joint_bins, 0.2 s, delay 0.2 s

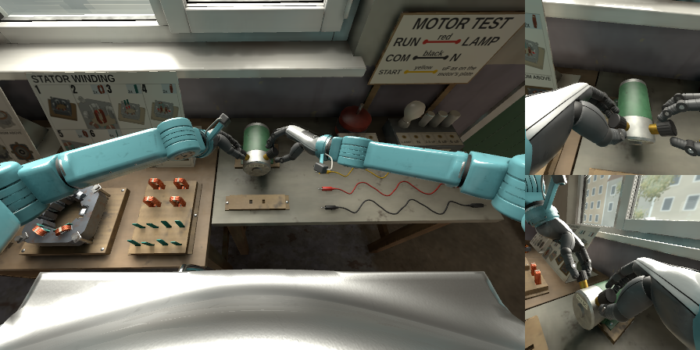R joints 59 41 -91 93 19 -3 78, 482 -37 909, 0 64 -77, 84 41 34, 31, tips 15 24 124, 24 70 126, 6 70 125. L joints 54 38 -76 106 32 -59 116, 481 70 912, 1 -65 -76, -85 -41 34, 31, tips 15 -24 124, 24 -70 125, 7 -70 125. Torso joints 378. Base. Head 0 60. Camera 112 0 1417, 50 0 -87, 0 -100 0

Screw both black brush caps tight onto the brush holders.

133 105 126 74 98 207 95 82 128 128 128 128 128 128 128 128 128 133 106 145 94 164 88 168 83 128 128 128 128 128 128 128 128 128 128 128 128 128 128 128
